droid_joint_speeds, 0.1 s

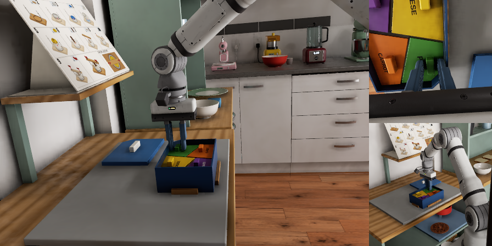R joints 27 41 86 0 54 -110, 604 -276 77, 0 0 -100, 99 -12 0, 22. Torso joints 520. Camera 536 536 366, 5 -96 -27, -100 -3 -8

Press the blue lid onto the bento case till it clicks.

[0.00, -0.09, -0.04, 0.00, 0.13, 0.00, 0.80, 0.001]
